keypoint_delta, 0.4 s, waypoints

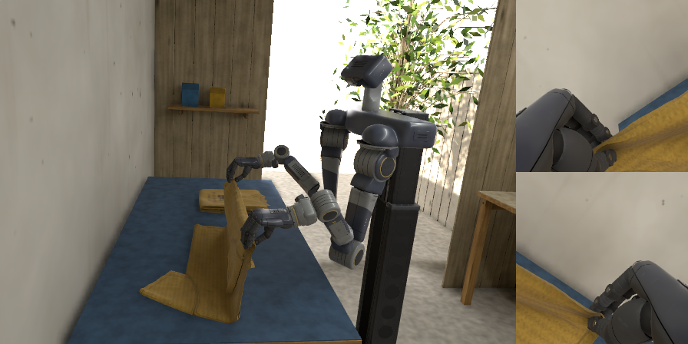R -80 468 1654, -54 84 -7, -83 -54 -11, 0, tips 16 36 125, 22 51 126, 5 52 126, -12 47 122, -28 49 110. L -1 467 1043, -53 84 -7, 84 54 11, 0, tips 15 -31 123, 21 -46 124, 3 -45 124, -12 -47 122, -27 -49 109. Base. Camera 1494, 2 25 97, 100 -7 0

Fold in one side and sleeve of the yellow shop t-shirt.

R507508501501501500501501500t503536482i497479490m500488493r500500500l501500500 L506508501502501500502501500t504468486i497518491m502508495r500500500l500500500 B500500500
